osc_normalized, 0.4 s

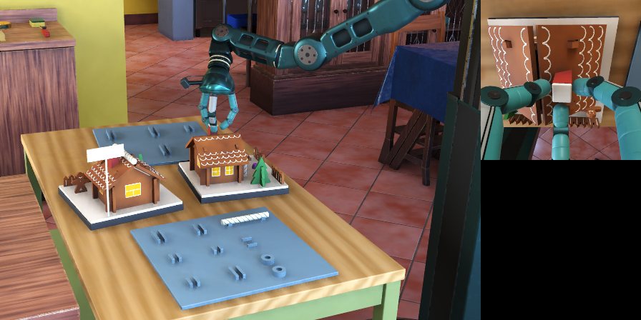R 540 -269 161, 4 8 -100, -42 -90 -9, 26, tips 0 -22 152, 20 12 153, -16 9 150. Base. Camera 920 1559 783, -22 -91 -36, -97 23 2

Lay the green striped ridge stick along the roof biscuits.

[-0.006, -0.001, 0.037, 0.000, 0.000, 0.000, 0.51, 0.000, -0.043, 0.002, 0.026, 0.015, -0.001, -0.044, 0.027, 0.011, 0.000, 0.000, 0.000]
